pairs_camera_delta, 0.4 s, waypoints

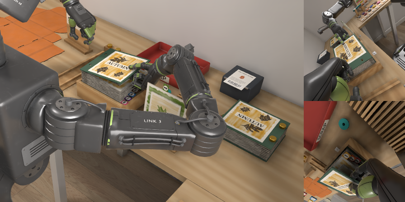R -66 -105 1267, -82 -30 49, 3 83 56, 0, tips 15 40 124, 24 54 126, 6 56 125, -9 40 65, -21 39 59. L -254 -211 1360, -7 78 62, -80 -41 44, 18, tips 17 -24 106, 17 -69 107, 6 -44 75, -10 -40 66, -21 -39 60. Base. Camera 1632, 7 -78 -62

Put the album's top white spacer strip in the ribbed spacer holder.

R: position x=+1 y=-6 z=-3 rotation rx=+1.5 ry=-1.3 rz=+1.8 grip=-1 thumb thumb_x=+2 thumb_y=+18 thumb_z=-8 index index_x=-4 index_y=-13 index_z=-6 middle middle_x=+0 middle_y=-8 middle_z=-4 ring ring_x=+0 ring_y=+0 ring_z=-4 little little_x=+1 little_y=+0 little_z=-4 | L: position x=+0 y=-1 z=+0 grip=+1 thumb thumb_x=+0 thumb_y=+0 thumb_z=+0 index index_x=+0 index_y=-1 index_z=+0 ring ring_x=+0 ring_y=+0 ring_z=+0 little little_x=+0 little_y=+1 little_z=-1 | base forward=+0 left=+0 turn_left=+0.0
